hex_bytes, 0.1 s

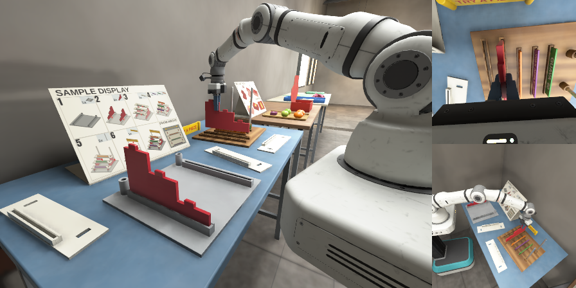R 6 148 994, 0 100 0, 43 0 90, 8. Base. Camera 1100, 0 32 95, 100 -1 0

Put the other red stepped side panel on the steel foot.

7E57B6800800800800FFF800800800
